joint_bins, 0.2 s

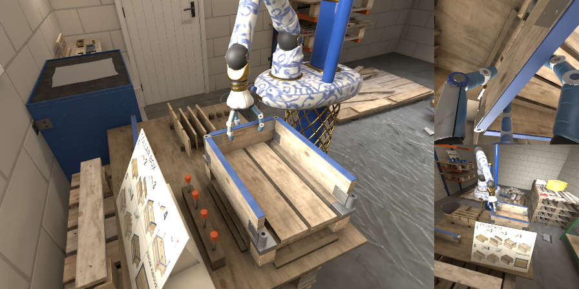R joints -18 36 20 102 -8 41 -50, 446 290 323, -2 12 -99, -1 99 12, 88, tips 0 -26 147, 56 33 147, -57 33 147. Torso joints 586. Base. Camera 795 959 823, -28 -75 -60, -92 38 -4

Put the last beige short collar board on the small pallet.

128 126 129 128 129 130 128 160 128 128 128 128 128 128 128 128 128 128 128 128 128
